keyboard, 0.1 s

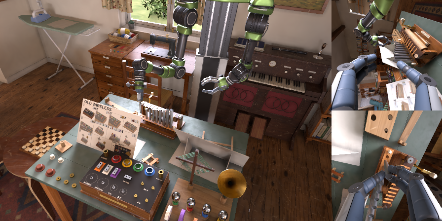R -142 896 1186, -1 100 7, 3 -7 100, 2, tips 0 -10 145, 12 11 147, -12 8 146. L 272 776 1177, -96 27 4, 27 96 4, 44, tips 0 31 145, 12 -31 147, -12 -30 147. Base. Camera 1133, 2 64 77, 100 -3 0

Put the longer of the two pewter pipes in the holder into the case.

R> d1 f7 i1 x2 L> x1
